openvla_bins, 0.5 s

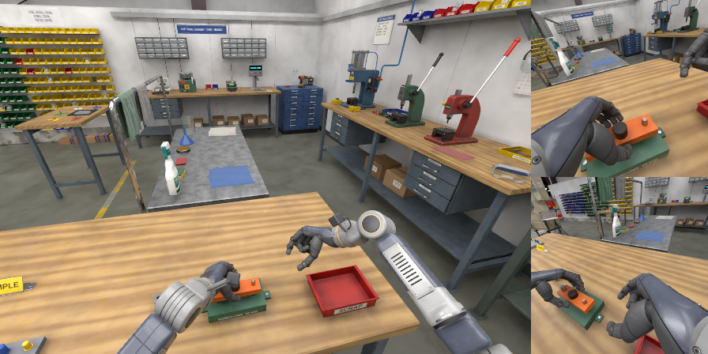R 84 228 660, -58 80 13, -42 -43 80, 29, tips 15 17 124, 15 77 126, 6 44 74, -10 40 66, -21 39 60. L -85 308 659, 43 66 61, 21 58 -78, 46, tips 15 -17 125, 21 -77 125, 4 -77 125, -12 -78 122, -28 -79 109. Base. Camera 654, 0 -88 -48

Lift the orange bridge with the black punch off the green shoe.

128 128 128 128 128 128 79 128 128 128 128 128 128 128 128 128 128 128 128 128 128 128 128 132 130 128 128 128 99 128 125 128 128 133 128 128 133 128 128 131 128 128 132 128 128 128 128
